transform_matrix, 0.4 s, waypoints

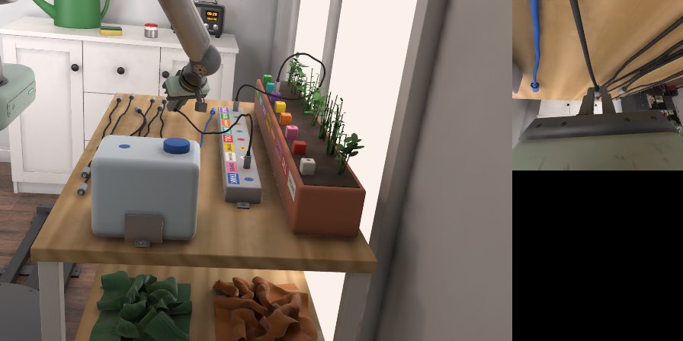R 487 225 38, -33 61 -72, -87 -48 -1, 13. Base. Camera 540 -1276 470, 12 92 -37, 99 -9 10
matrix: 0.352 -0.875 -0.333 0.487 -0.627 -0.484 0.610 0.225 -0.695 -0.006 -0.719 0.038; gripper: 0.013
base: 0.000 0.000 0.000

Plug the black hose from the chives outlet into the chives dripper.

matrix: 0.615 -0.768 -0.177 0.523 -0.670 -0.628 0.397 0.118 -0.416 -0.126 -0.900 0.115; gripper: 0.000
